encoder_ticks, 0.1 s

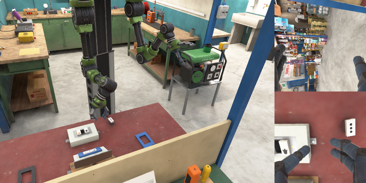R joints 11 -2 106 -42 -102 -98, 426 -359 101, 0 -1 -100, 22 98 -1, 39, tips 0 -29 146, 12 27 146, -12 27 147. L joints 0 16 135 0 -115 0, 620 221 451, 97 0 -26, -26 0 -97, 126, tips 0 75 145, 12 -74 147, -12 -74 147. Torso joints 768. Base. Camera 1279 -858 921, -61 59 -54, 67 74 4
2169,2026,3260,1574,887,934,39,0,-29,146,12,27,146,-12,27,147,2045,2226,3578,2043,738,2048,126,0,75,145,12,-74,147,-12,-74,147,768,0,0,2048

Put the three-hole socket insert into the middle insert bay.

2061,2004,3278,1578,848,984,39,0,-28,146,12,27,146,-12,27,147,2045,2226,3577,2044,739,2048,126,0,75,145,12,-74,147,-12,-74,147,769,0,0,2048
